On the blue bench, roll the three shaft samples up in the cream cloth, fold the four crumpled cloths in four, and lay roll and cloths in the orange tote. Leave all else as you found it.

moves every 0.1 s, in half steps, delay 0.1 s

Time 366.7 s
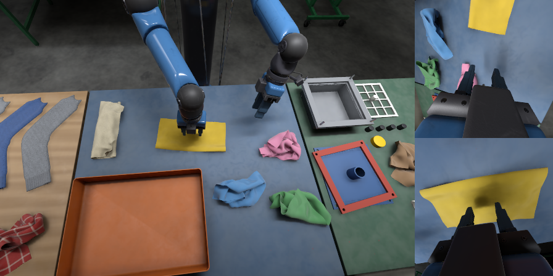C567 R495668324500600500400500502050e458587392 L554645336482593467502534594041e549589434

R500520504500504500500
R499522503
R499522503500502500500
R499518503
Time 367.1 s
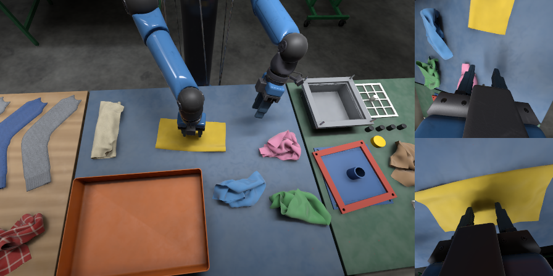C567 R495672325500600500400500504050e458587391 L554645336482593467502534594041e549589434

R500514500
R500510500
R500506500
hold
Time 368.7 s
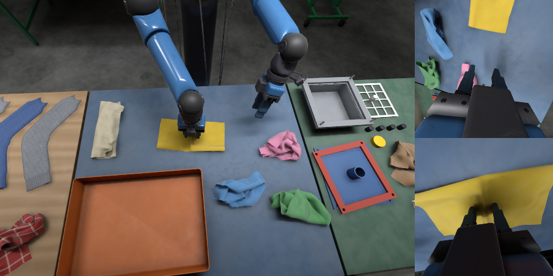C567 R495675325500600500400500505039e459587390 L554645336482593467502534594041e549589434

hold
hold
hold
R500500500500500500494
hold
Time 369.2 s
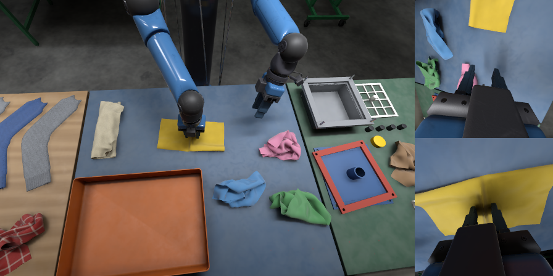C567 R495675325500600500400500505034e459587390 L554645336482593467502534594041e549589434

hold
hold
R500500500500500500494
hold
hold
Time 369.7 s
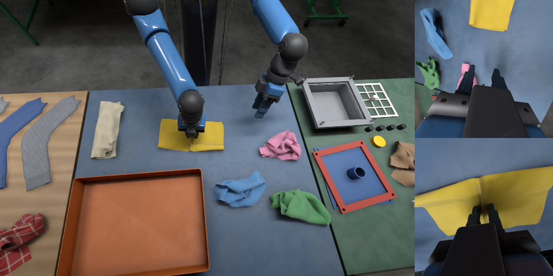C567 R495675325500600500400500505022e459587390 L554645336482593467502534594041e549589434

hold
R500500500500500500495
hold
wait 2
R500500500500500500493
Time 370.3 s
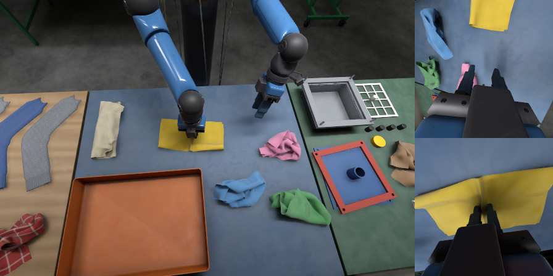C567 R495675325500600500400500505017e459587390 L554645336482593467502534594041e549589434

hold
hold
hold
R500500500500500500495
R500500500500500500495
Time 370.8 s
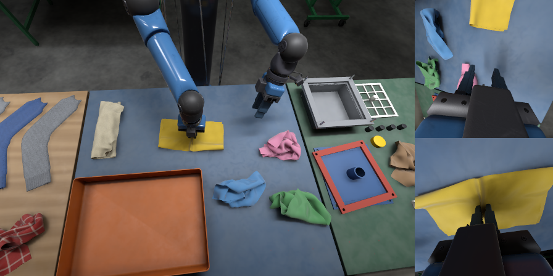C567 R495675325500600500400500505011e459587390 L554645336482593467502534594041e549589434

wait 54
R500498500
R500494500
R499488503
R499482503
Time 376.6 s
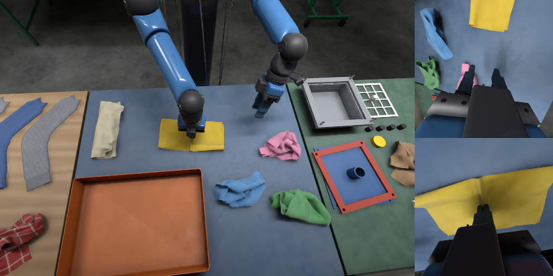C567 R495675325500600500400500505002e459587390 L554645336482593467502534594041e549589434

R500478500
R500474500
R500472500
R500472500
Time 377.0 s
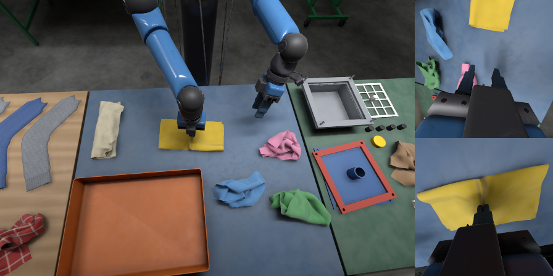C567 R495669325500600500400500505002e458588392 L554645336482593467502534594041e549589434

R500472500
R500472500
R500476500
R500482500
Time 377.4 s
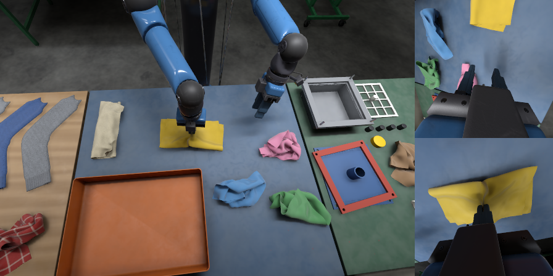C567 R495664325500600500400500505002e457588393 L554645336482593467502534594041e549589434

R500488500
R501492502
hold
R500498500
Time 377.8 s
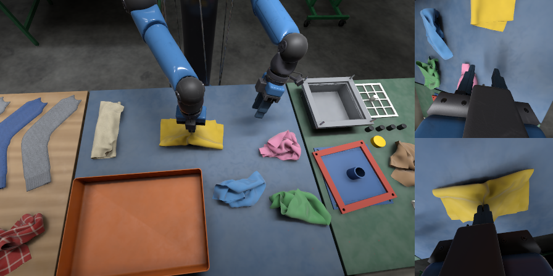C567 R495661325500600500400500505002e457588394 L554645336482593467502534594041e549589434

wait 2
R500502500
R500506500
R500510500
R500512500
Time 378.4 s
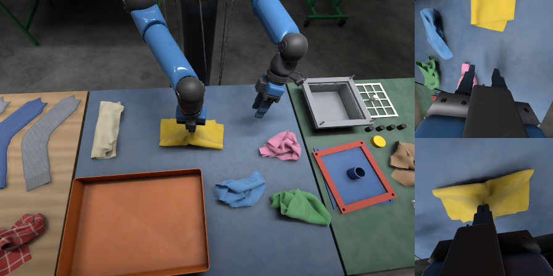C567 R495661325500600500400500505002e457588394 L554645336482593467502534594041e549589434

R500516500
R500520500
R500522500
R500522500
